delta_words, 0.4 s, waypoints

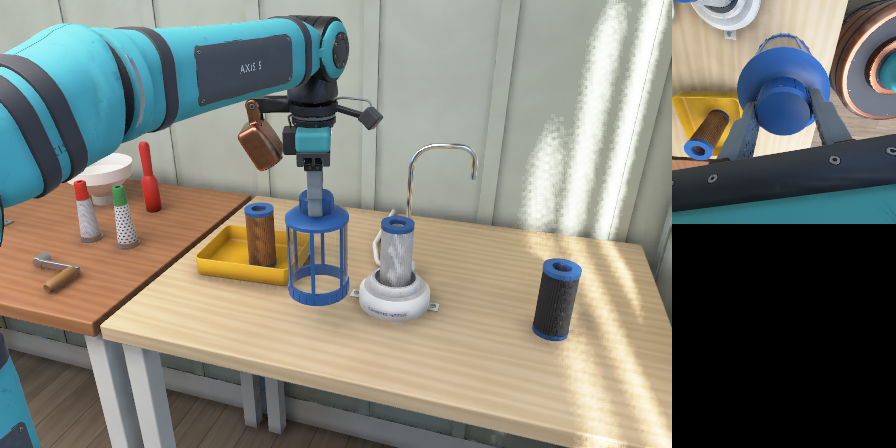R -33 326 771, 0 100 0, 0 0 -100, 51. Camera 562, 0 43 90, 100 1 0

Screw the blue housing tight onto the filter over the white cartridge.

R right 49 up 93 away 27 ccw 10 close 10
